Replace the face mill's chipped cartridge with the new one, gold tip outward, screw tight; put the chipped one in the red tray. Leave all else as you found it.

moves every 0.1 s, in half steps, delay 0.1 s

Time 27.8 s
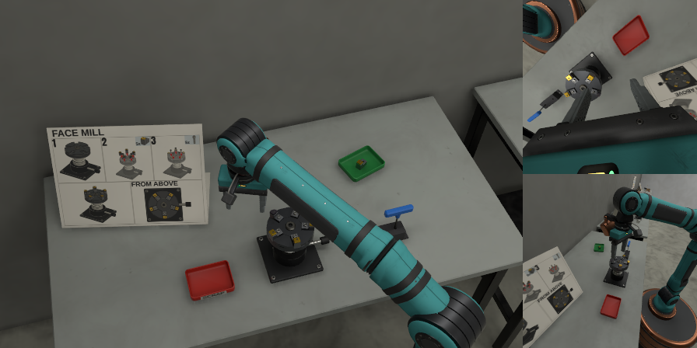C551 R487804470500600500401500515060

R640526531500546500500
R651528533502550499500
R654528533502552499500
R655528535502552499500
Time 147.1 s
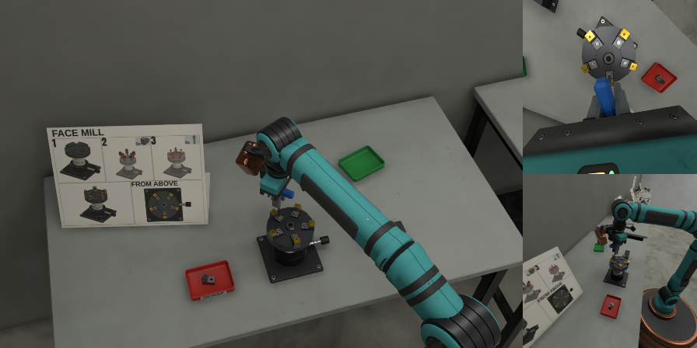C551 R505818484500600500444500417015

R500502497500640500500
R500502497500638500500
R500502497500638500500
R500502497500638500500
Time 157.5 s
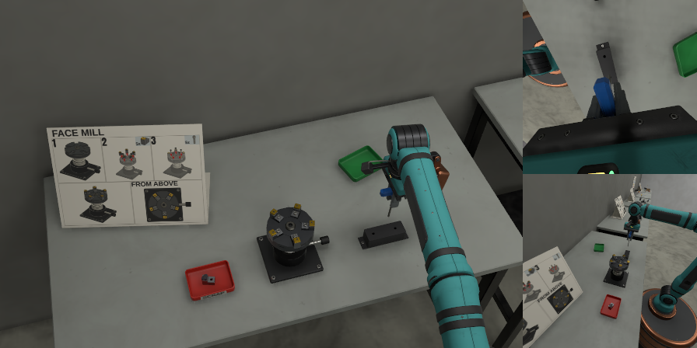C551 R582832493499600500475499597015

R527548502
R509532498
hold
hold
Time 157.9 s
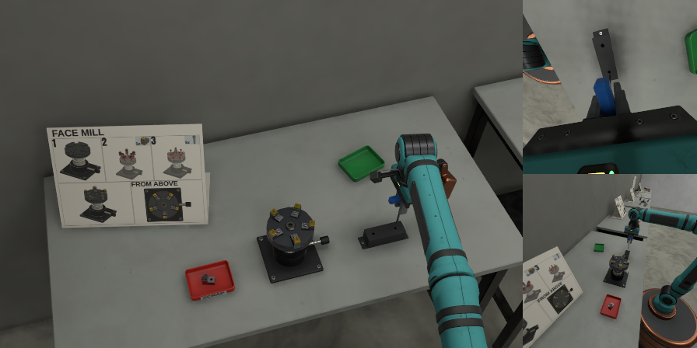C551 R587840493500600500474500597015

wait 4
R497498500
hold
hold
hold
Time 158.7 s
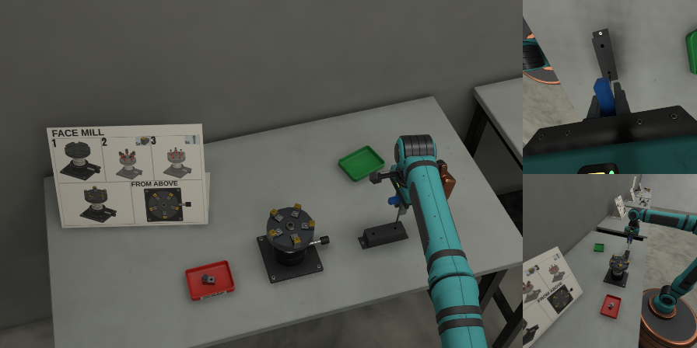C551 R587840493500600500474500597015

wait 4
R500512497
R499526496
R499536496
R499536496
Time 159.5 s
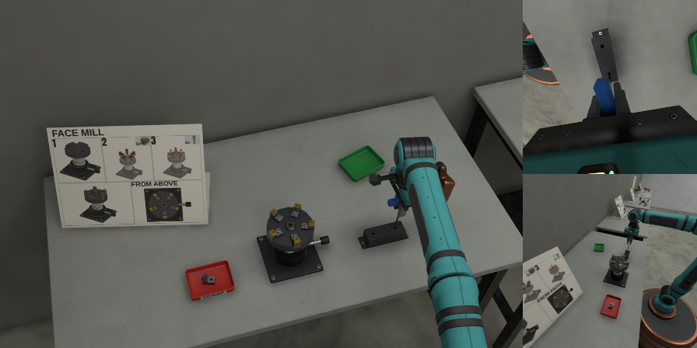C551 R587843493500600500474500597015

R500540497
R500544497
R500546497
R500540497
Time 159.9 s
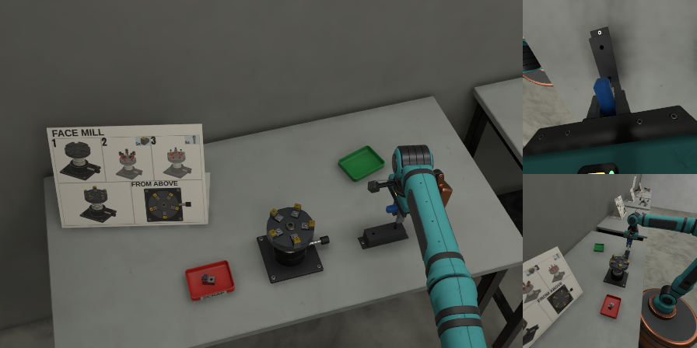C551 R587850493500600500474500597015

R500524497
R502510499500500500521
hold
hold
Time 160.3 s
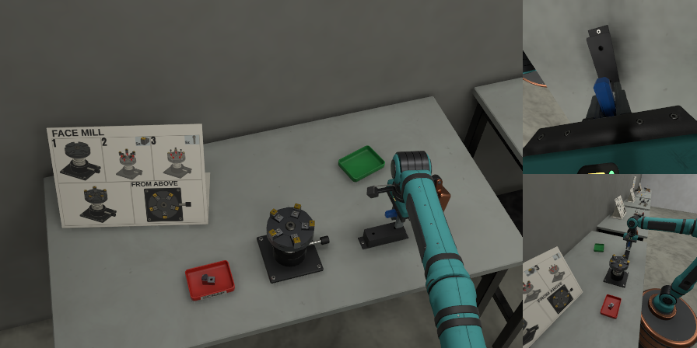C551 R587854493500600500474500597028

R499498498
hold
hold
hold
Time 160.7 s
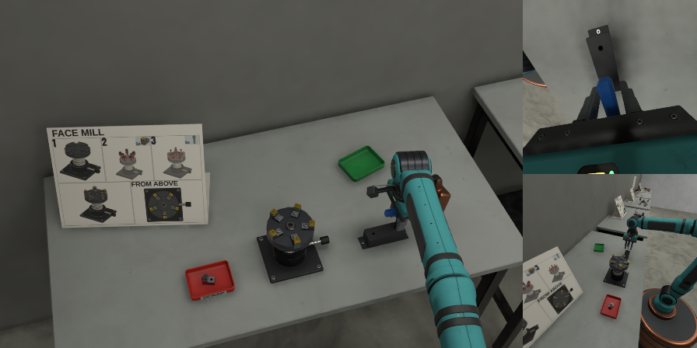C551 R587855493500600500474500597036

hold
R500472497
R500444497
R500412497
R500400497
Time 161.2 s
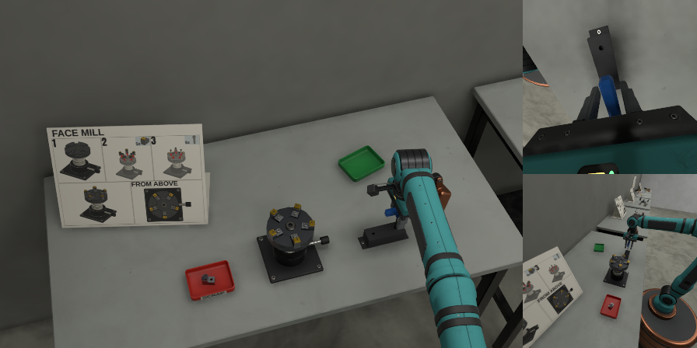C551 R587851493500600500474500597036

R500392500
R500390500
R500390500
R500396497
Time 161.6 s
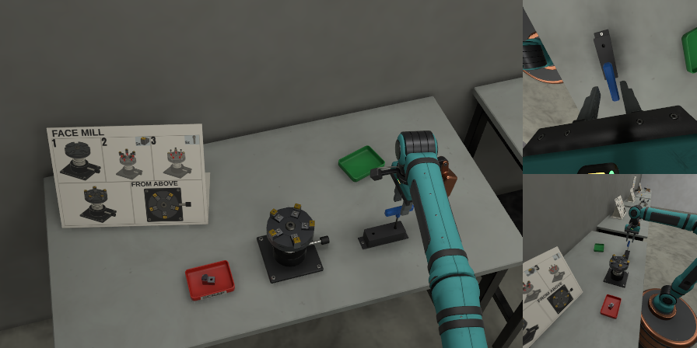C551 R587834493500600500474500597036

R500416497
R500440497
R499466498
hold
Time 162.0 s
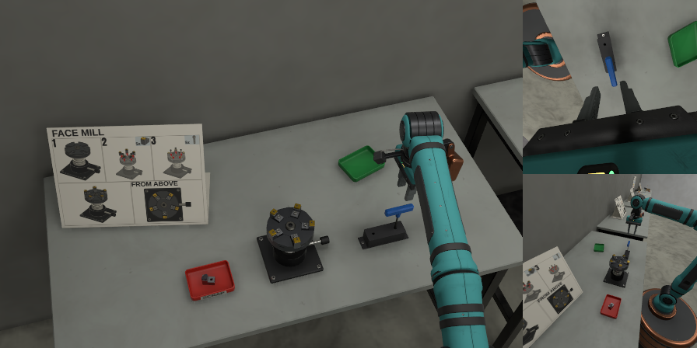C551 R587819493500600500474500597036

hold
hold
hold
hold
